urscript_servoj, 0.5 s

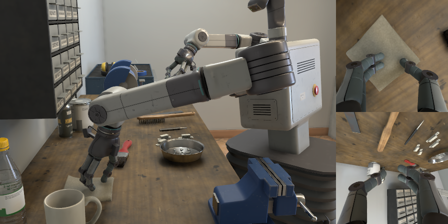R joints 110 39 -92 104 -67 49 71, 498 68 201, 12 69 -71, -98 17 0, 24, tips 0 -21 145, 12 20 147, -12 20 147. L joints 78 134 -89 110 -80 56 -112, 264 668 21, 25 10 -96, 7 -99 -8, 34, tips 0 26 145, 12 -25 146, -12 -25 146. Torso joints 219. Camera -421 1184 453, 62 -74 -27, -77 -64 1
servoj([1.9238, 0.6768, -1.6144, 1.8185, -1.1673, 0.8574, 1.2310]) # right
rq_move(206) # right
set_thumb([0.000, -0.021, 0.145]) # right
set_index([0.012, 0.020, 0.147]) # right
set_middle([-0.012, 0.020, 0.147]) # right
servoj([1.3659, 2.3360, -1.5491, 1.9236, -1.3891, 0.9828, -1.9587]) # left
rq_move(187) # left
set_thumb([0.000, 0.026, 0.145]) # left
set_index([0.012, -0.025, 0.146]) # left
set_middle([-0.012, -0.025, 0.146]) # left
set_torso([0.219])

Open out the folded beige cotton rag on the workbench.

servoj([1.9245, 0.6755, -1.6145, 1.8180, -1.1677, 0.8574, 1.2321]) # right
set_thumb([0.000, -0.022, 0.145]) # right
set_index([0.012, 0.020, 0.146]) # right
set_middle([-0.012, 0.020, 0.146]) # right
servoj([1.2266, 2.2992, -1.4641, 1.9089, -1.3739, 1.1818, -1.7709]) # left
rq_move(177) # left
set_thumb([0.000, 0.031, 0.147]) # left
